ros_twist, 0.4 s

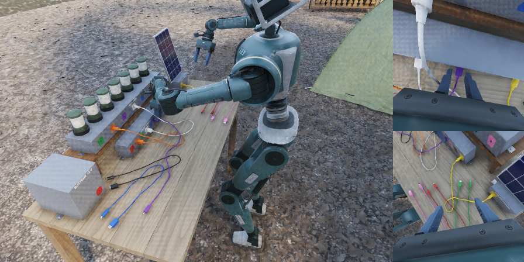R 417 -310 227, 20 43 -88, 91 -42 0, 75. L 548 57 59, 17 0 -98, -1 -100 -1, 30. Base. Camera -26 1058 813, 27 -75 -61, -95 -31 -5

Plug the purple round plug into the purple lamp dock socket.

right_twist: {linear: {x: 0.000, y: 0.000, z: 0.000}, angular: {x: 0.00, y: 0.00, z: 0.00}}
right_gripper: {position: 0.075}
left_twist: {linear: {x: -0.037, y: 0.006, z: 0.166}, angular: {x: 0.00, y: -0.01, z: 0.03}}
left_gripper: {position: 0.030}
cmd_vel: {linear: {x: 0.000, y: 0.000}, angular: {z: 0.000}}
